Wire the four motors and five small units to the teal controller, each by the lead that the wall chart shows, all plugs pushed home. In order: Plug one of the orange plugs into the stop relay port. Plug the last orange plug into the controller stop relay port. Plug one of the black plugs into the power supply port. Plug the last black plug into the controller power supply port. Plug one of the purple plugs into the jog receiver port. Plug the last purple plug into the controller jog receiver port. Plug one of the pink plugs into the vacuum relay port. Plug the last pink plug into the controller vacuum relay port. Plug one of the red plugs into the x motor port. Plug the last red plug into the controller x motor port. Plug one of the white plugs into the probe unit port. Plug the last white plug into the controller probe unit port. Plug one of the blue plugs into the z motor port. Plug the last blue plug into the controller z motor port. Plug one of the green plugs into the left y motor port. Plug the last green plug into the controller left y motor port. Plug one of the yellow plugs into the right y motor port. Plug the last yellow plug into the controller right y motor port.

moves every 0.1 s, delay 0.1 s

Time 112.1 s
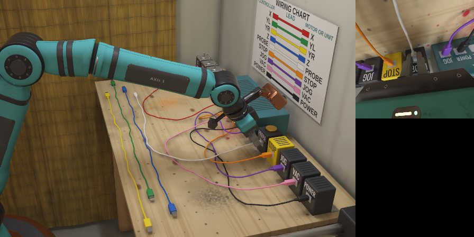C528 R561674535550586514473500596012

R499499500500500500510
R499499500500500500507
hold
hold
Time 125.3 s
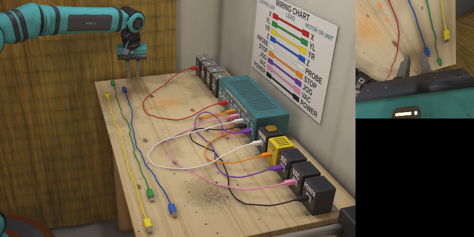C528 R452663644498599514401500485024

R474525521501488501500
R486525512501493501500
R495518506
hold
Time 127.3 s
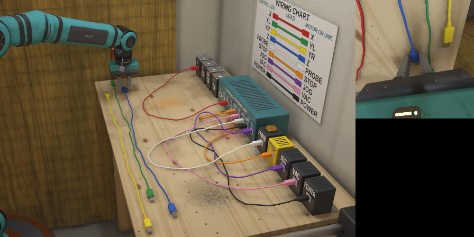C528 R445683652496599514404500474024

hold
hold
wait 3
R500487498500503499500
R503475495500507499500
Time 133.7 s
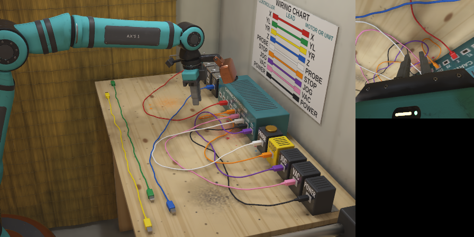C528 R515661572514599495533499594023

R481499415499520500500
R481499415499520500500
R481499416499520500500
R482498416499520500500
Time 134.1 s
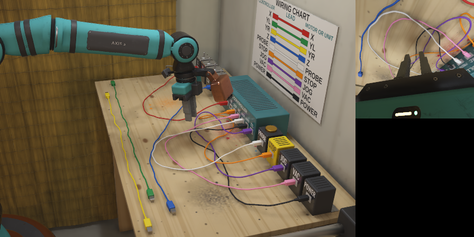C528 R509661547513599493552499585023

R482498416499520500500
R482498415499520500500
R482499415499520500500
R482499415499520500500
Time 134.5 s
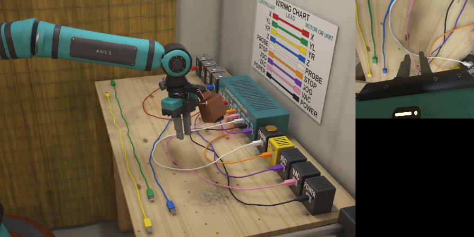C528 R503661519511599490571499571023

R482499417499520500500
R483501421499519500500
R485505428499518501500
R488513439499515501500
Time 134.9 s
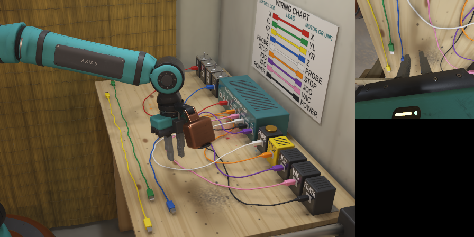C528 R497661488508599488586499550023

R491520452499513501500
R495525468499509500500
R498525482
R499517493
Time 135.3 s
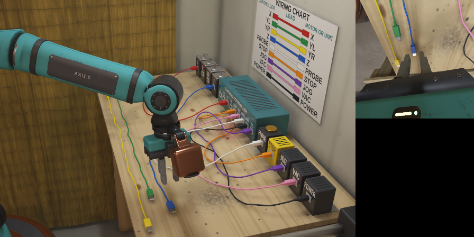C528 R494667473506599487593500538023

R500508498
hold
hold
hold
hold
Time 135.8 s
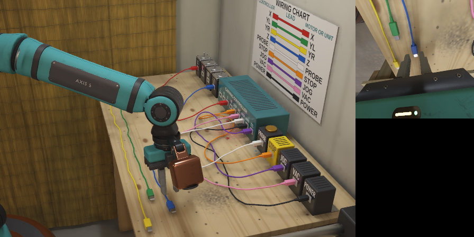C528 R494672471505599486593500537023

R499499502
hold
hold
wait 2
R499510499500502500500
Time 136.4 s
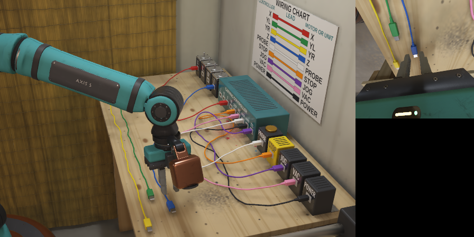C528 R494672472505599486593500537023

R499521497500504500500
R500528496
R500525496
R500517498
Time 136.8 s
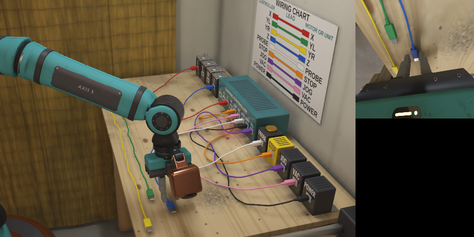C528 R494679470505599486594500533023

R499511499
R499505500
R499501500500500500477
hold
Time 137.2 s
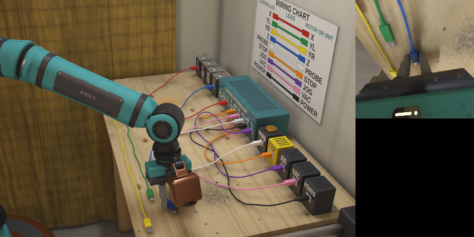C528 R495683470505599486594500533023

hold
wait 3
R499486503500499499500
R499474508500497499500
R500462520500492500500
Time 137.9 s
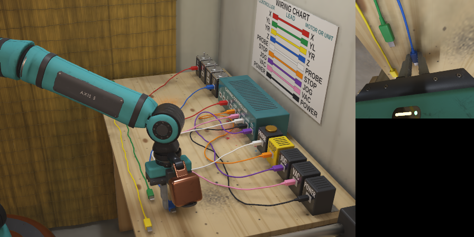C528 R495681470505599486594500534016

R503460534500487500500
R508467553500482500500
R512476568500480500500
R515487578500478500500
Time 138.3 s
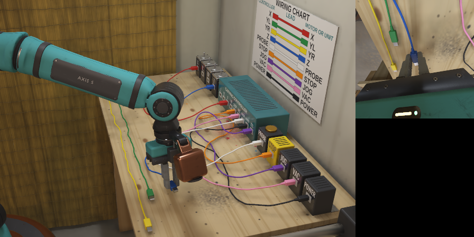C528 R496669482507599487588500548016

R517493582501478500500
R517497583501477500500
R517498583501477500500
R517498583501477500500
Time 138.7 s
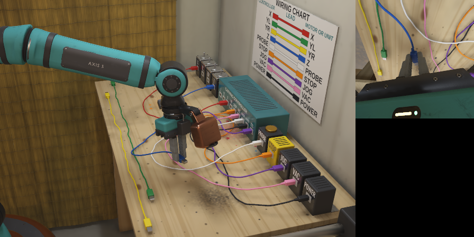C528 R501667506510599488575501566016

R517498584501478500500
R517498584501478500500
R517497584501478500500
R517498583501477500500
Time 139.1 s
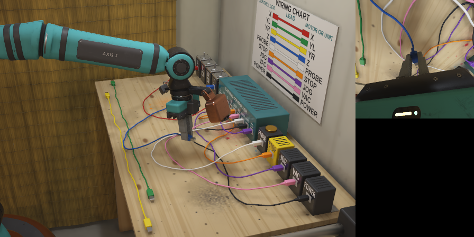C528 R508666537512599491552501585016

R518498583502477500500
R518498583502477500500
R518498583501477500500
R517498583501478500500
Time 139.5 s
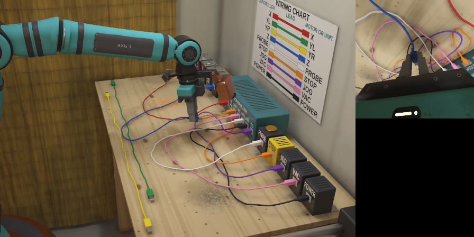C528 R514666565514599495527501596016

R517498583501478500500
R518498582501478500500
R518499581501477500500
R518501576501479500500
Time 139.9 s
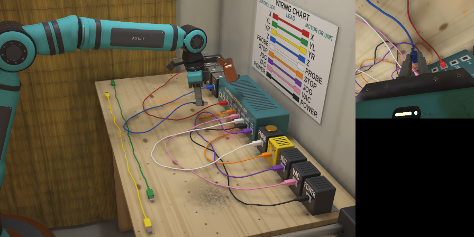C528 R520665593515599499501501600016

R518505569501480500500
R519511557501483500500
R520518544501486500500
R518522528
